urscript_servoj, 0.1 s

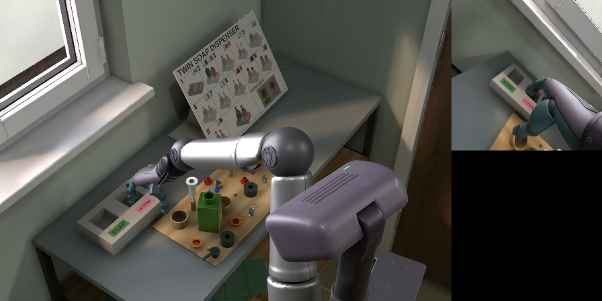R joints 58 32 33 97 6 23 -38, 554 -231 123, 0 0 -100, 100 0 0, 80, tips 15 -1 124, 23 94 126, 6 95 125, -10 40 66, -21 39 59. Torso joints 606. Base. Camera -155 716 1354, 34 -66 -67, -89 -45 -1
servoj([1.0076, 0.5513, 0.5789, 1.6945, 0.1122, 0.4100, -0.6713])
rq_move(42)
set_thumb([0.015, -0.001, 0.124])
set_index([0.023, 0.094, 0.126])
set_middle([0.006, 0.095, 0.125])
set_ring([-0.010, 0.040, 0.066])
set_little([-0.021, 0.039, 0.059])
set_torso([0.606])
set_base([0.000, 0.000, 0.0000])

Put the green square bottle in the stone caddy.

servoj([1.3019, 0.5584, 0.7654, 1.6765, 0.1671, 0.5969, -0.9615])
set_index([0.024, 0.095, 0.126])
set_middle([0.006, 0.095, 0.126])
set_base([0.000, 0.000, 0.0001])
